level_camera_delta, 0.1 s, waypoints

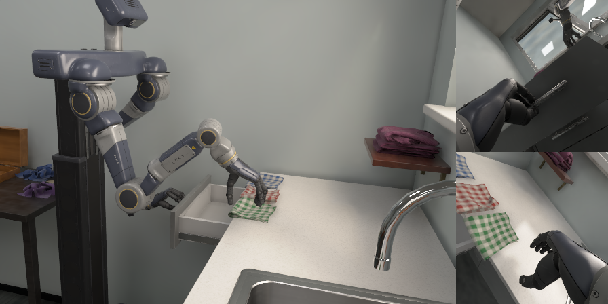R 69 441 1120, 0 100 0, 98 0 19, 65, tips 15 7 124, 21 87 126, 4 86 125, -12 87 122, -28 89 109. L -152 640 1523, 90 37 -23, -34 93 14, 0, tips 16 -41 124, 22 -53 125, 2 -49 125, -13 -53 122, -27 -54 109. Base. Camera 1442, 1 25 97, 100 -5 0

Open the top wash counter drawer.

R500500501500501500501i500500500m500500500r500499500l500500500 L494499503499499499501t504464480i498518491m503508494r501505497l500503499 B500499500
